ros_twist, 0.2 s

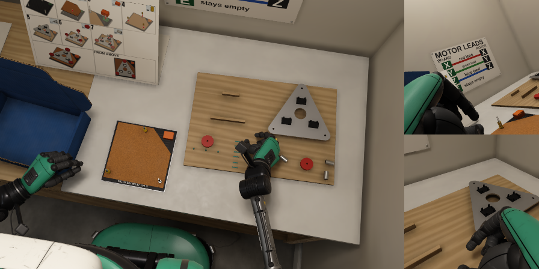R 471 -346 68, 49 39 -78, 62 -78 0, 12, tips 15 28 125, 15 65 126, 7 44 74, -10 40 66, -21 39 59. L 314 130 134, 43 -63 -64, -59 34 -73, 0, tips 15 -36 125, 16 -57 125, 6 -44 74, -10 -40 66, -22 -39 60. Base. Camera 124 -239 1146, 30 4 -95, 12 -99 0

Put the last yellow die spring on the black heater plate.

right_twist: {linear: {x: -0.002, y: -0.178, z: -0.006}, angular: {x: 0.01, y: -0.04, z: -0.40}}
right_gripper: {position: 0.012}
right_thumb: {thumb_x: 0.000, thumb_y: 0.000, thumb_z: 0.000}
right_index: {index_x: 0.000, index_y: 0.000, index_z: 0.000}
right_middle: {middle_x: 0.000, middle_y: 0.000, middle_z: 0.000}
right_ring: {ring_x: 0.000, ring_y: 0.000, ring_z: 0.000}
right_little: {little_x: 0.000, little_y: 0.000, little_z: 0.000}
left_twist: {linear: {x: 0.000, y: 0.000, z: 0.000}, angular: {x: 0.00, y: 0.00, z: 0.00}}
left_gripper: {position: 0.000}
left_thumb: {thumb_x: 0.000, thumb_y: 0.000, thumb_z: 0.000}
left_index: {index_x: 0.000, index_y: 0.000, index_z: 0.000}
left_middle: {middle_x: 0.000, middle_y: 0.000, middle_z: 0.000}
left_ring: {ring_x: 0.000, ring_y: 0.000, ring_z: 0.000}
left_little: {little_x: 0.000, little_y: 0.000, little_z: 0.000}
cmd_vel: {linear: {x: 0.000, y: 0.000}, angular: {z: 0.00}}
